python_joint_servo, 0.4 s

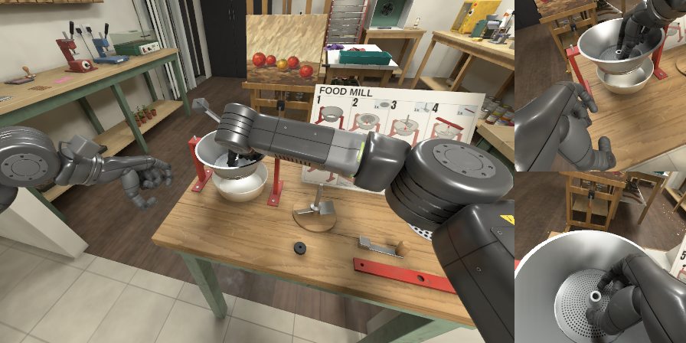R joints 105 -2 -89 74 54 -78 110, 605 151 931, 15 38 -91, 93 -37 0, 19, tips 16 22 124, 15 71 125, 7 43 69, -10 41 61, -22 40 57. L joints 36 75 -7 124 88 -71 41, 436 281 944, -4 -42 -91, -99 10 0, 25, tips 16 -19 106, 16 -74 107, 6 -44 75, -10 -40 66, -21 -39 60. Torso joints 185. Base. Camera 163 16 1276, 75 13 -65, 15 -99 -2
right.servo_j([1.826, -0.043, -1.546, 1.283, 0.942, -1.358, 1.913])
right.gripper.move(0.019)
right.move_thumb(0.016, 0.022, 0.124)
right.move_index(0.015, 0.071, 0.125)
right.move_middle(0.007, 0.043, 0.069)
right.move_ring(-0.010, 0.041, 0.061)
right.move_little(-0.022, 0.040, 0.057)
left.servo_j([0.634, 1.314, -0.119, 2.161, 1.539, -1.240, 0.711])
left.gripper.move(0.025)
left.move_thumb(0.016, -0.019, 0.106)
left.move_index(0.016, -0.074, 0.107)
left.move_middle(0.006, -0.044, 0.075)
left.move_ring(-0.010, -0.040, 0.066)
left.move_little(-0.021, -0.039, 0.060)
torso.move(0.185)
base.move(0.000, 0.000, 0.000)

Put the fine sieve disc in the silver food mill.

right.servo_j([1.885, 0.015, -1.483, 1.337, 0.999, -1.395, 1.847])
right.gripper.move(0.004)
right.move_thumb(0.016, 0.034, 0.122)
right.move_index(0.016, 0.061, 0.123)
right.move_middle(0.007, 0.043, 0.070)
right.move_ring(-0.010, 0.040, 0.062)
right.move_little(-0.020, 0.040, 0.056)
left.servo_j([0.633, 1.314, -0.120, 2.163, 1.538, -1.240, 0.713])
left.gripper.move(0.024)
left.move_thumb(0.017, -0.020, 0.106)
left.move_index(0.016, -0.074, 0.108)
left.move_middle(0.007, -0.044, 0.074)
